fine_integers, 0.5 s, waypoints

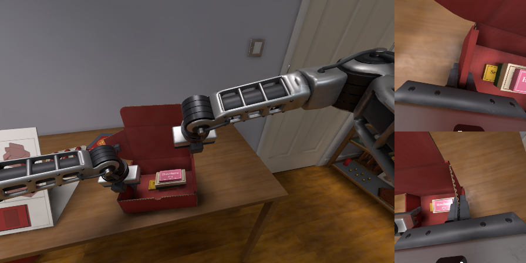R 491 -97 178, 53 -4 -85, -4 -100 2, 2. L 509 129 25, 31 -6 -95, -14 -99 1, 11. Base. Head -14 34. Camera 125 -22 493, 80 -20 -56, -25 -97 0
49135,-9669,17818,29887,-566,8624,213,50902,12850,2461,30578,-2182,4988,1097,0,0,0,-2481,5993

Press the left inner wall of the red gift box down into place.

49136,-9625,17805,29851,-491,8511,0,50863,12825,261,30537,-2113,4916,1003,-51,-12,3,-2471,5994
